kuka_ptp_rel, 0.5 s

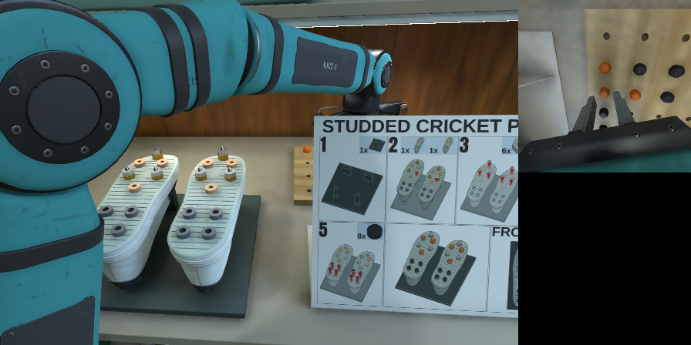R joints 54 14 94 -4 76 40, 469 -583 56, -10 0 -100, 99 -4 -10, 31. Base. Camera -83 -265 478, 82 -15 -55, -21 -98 -5

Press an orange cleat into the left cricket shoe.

PTP_REL {A1 -0.01, A2 0.51, A3 1.06, A4 -0.43, A5 -1.18, A6 0.24}
